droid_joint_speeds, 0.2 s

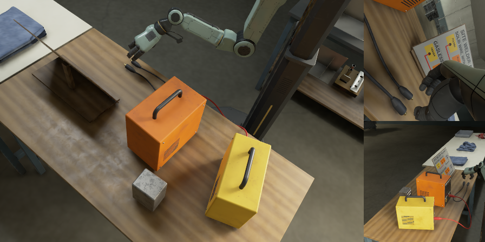R joints -13 0 108 29 -64 -77, 570 208 94, 53 -1 -85, 19 98 11, 38, tips 19 28 148, 31 85 150, 8 85 149, -13 48 80. Torso joints 712. Base. Camera 49 1135 1118, 14 -55 -83, -91 -40 12

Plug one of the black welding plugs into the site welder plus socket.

[0.02, 0.00, -0.01, 0.01, 0.00, -0.04, 0.67, 0.000, 0.000, 0.000, 0.000, 0.000, 0.000, 0.000, 0.000, 0.000, 0.000, 0.000, 0.000, 0.000, 0.000, 0.000, 0.00]
